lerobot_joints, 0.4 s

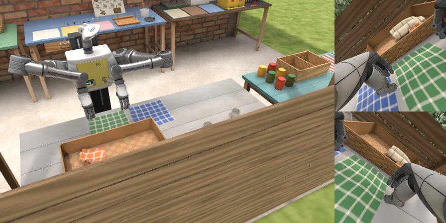R joints 118 59 -102 134 -109 69 -74, 461 -108 128, 0 0 -100, 100 0 0, 30, tips 15 28 134, 25 74 135, 7 74 135, -11 74 131. L joints 91 57 -69 134 -113 92 -84, 459 100 128, 0 0 -100, -100 0 0, 29, tips 15 -28 134, 25 -73 135, 6 -73 135, -11 -74 131. Torso joints 566. Base. Camera 1845 -213 1188, -71 33 -62, 42 91 0
{"right_j1.pos": 118.2, "right_j2.pos": 58.5, "right_j3.pos": -101.5, "right_j4.pos": 134.0, "right_j5.pos": -109.4, "right_j6.pos": 69.0, "right_j7.pos": -74.4, "right_grip.pos": 29, "right_thumb_x.pos": 14.8, "right_thumb_y.pos": 27.7, "right_thumb_z.pos": 134.0, "right_index_x.pos": 24.5, "right_index_y.pos": 73.8, "right_index_z.pos": 135.4, "right_middle_x.pos": 6.5, "right_middle_y.pos": 74.0, "right_middle_z.pos": 135.2, "right_ring_x.pos": -11.2, "right_ring_y.pos": 74.1, "right_ring_z.pos": 131.1, "left_j1.pos": 91.5, "left_j2.pos": 57.1, "left_j3.pos": -69.2, "left_j4.pos": 134.1, "left_j5.pos": -112.6, "left_j6.pos": 91.7, "left_j7.pos": -83.6, "left_grip.pos": 28, "left_thumb_x.pos": 14.8, "left_thumb_y.pos": -27.8, "left_thumb_z.pos": 134.2, "left_index_x.pos": 25.0, "left_index_y.pos": -73.4, "left_index_z.pos": 135.3, "left_middle_x.pos": 6.2, "left_middle_y.pos": -73.4, "left_middle_z.pos": 135.1, "left_ring_x.pos": -11.3, "left_ring_y.pos": -74.1, "left_ring_z.pos": 131.2, "t1.pos": 565.7, "forward.pos": 0.0, "left.pos": 0.0, "turn_left.pos": 0.0}

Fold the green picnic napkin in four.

{"right_j1.pos": 114.7, "right_j2.pos": 55.5, "right_j3.pos": -103.5, "right_j4.pos": 134.4, "right_j5.pos": -115.4, "right_j6.pos": 68.6, "right_j7.pos": -70.3, "right_grip.pos": 29, "right_thumb_x.pos": 14.6, "right_thumb_y.pos": 27.5, "right_thumb_z.pos": 134.0, "right_index_x.pos": 24.6, "right_index_y.pos": 73.3, "right_index_z.pos": 135.6, "right_middle_x.pos": 6.5, "right_middle_y.pos": 74.1, "right_middle_z.pos": 134.9, "right_ring_x.pos": -11.3, "right_ring_y.pos": 74.1, "right_ring_z.pos": 131.2, "left_j1.pos": 88.1, "left_j2.pos": 55.4, "left_j3.pos": -71.9, "left_j4.pos": 133.4, "left_j5.pos": -118.1, "left_j6.pos": 90.5, "left_j7.pos": -82.9, "left_grip.pos": 28, "left_thumb_x.pos": 15.0, "left_thumb_y.pos": -27.2, "left_thumb_z.pos": 133.9, "left_index_x.pos": 25.2, "left_index_y.pos": -73.2, "left_index_z.pos": 135.4, "left_middle_x.pos": 6.3, "left_middle_y.pos": -72.9, "left_middle_z.pos": 134.6, "left_ring_x.pos": -11.4, "left_ring_y.pos": -74.9, "left_ring_z.pos": 131.2, "t1.pos": 566.2, "forward.pos": 0.0, "left.pos": 0.0, "turn_left.pos": 0.0}
